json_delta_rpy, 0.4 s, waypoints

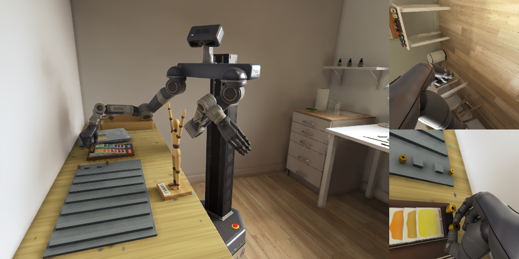R 542 -426 51, 0 0 -100, 88 48 0, 3, tips 18 35 106, 19 61 108, 6 44 69, -10 40 61, -21 40 55. L 199 342 186, -70 29 -65, -58 -76 29, 96, tips 15 12 123, 21 -106 124, 4 -106 125, -13 -107 122, -28 -104 102. Base. Camera 1057 882 533, -70 -66 -27, -69 72 1

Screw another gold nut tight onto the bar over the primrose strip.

{"right": {"position": {"x": -0.7, "y": 0.9, "z": -1.1}, "rotation": {"roll": -0.3, "pitch": 0.4, "yaw": -36.2}, "grip": 0.00, "thumb": {"thumb_x": 1.0, "thumb_y": 6.0, "thumb_z": -3.4}, "index": {"index_x": 0.8, "index_y": -6.7, "index_z": -3.5}, "middle": {"middle_x": 0.0, "middle_y": 0.0, "middle_z": -4.7}, "ring": {"ring_x": 0.0, "ring_y": 1.0, "ring_z": -3.2}, "little": {"little_x": -0.2, "little_y": 0.5, "little_z": -3.1}}, "left": {"position": {"x": 0.2, "y": -0.4, "z": 0.1}, "rotation": {"roll": -0.1, "pitch": 0.0, "yaw": 0.0}}}
